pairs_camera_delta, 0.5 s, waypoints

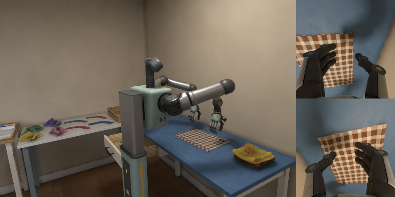R 556 258 1563, 7 97 23, -89 17 -42, 50, tips 0 -34 145, 23 33 147, 0 33 147, -23 33 147. L 456 200 1865, 13 96 24, 90 -22 39, 50, tips 0 34 145, 23 -33 147, 0 -33 147, -23 -33 147. Base. Camera 1559, -5 -98 -21

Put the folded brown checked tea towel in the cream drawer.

R: position x=-111 y=+18 z=+18 rotation rx=+0.8 ry=+33.1 rz=+8.5 grip=+1 thumb thumb_x=+0 thumb_y=+0 thumb_z=+0 index index_x=+0 index_y=+0 index_z=+0 middle middle_x=+0 middle_y=+0 middle_z=+0 | L: position x=+38 y=+23 z=-40 rotation rx=+2.6 ry=+30.6 rz=+10.3 grip=+1 thumb thumb_x=+0 thumb_y=+0 thumb_z=+0 index index_x=+0 index_y=+0 index_z=+0 ring ring_x=+0 ring_y=+0 ring_z=+0 | base forward=+0 left=+0 turn_left=+0.0
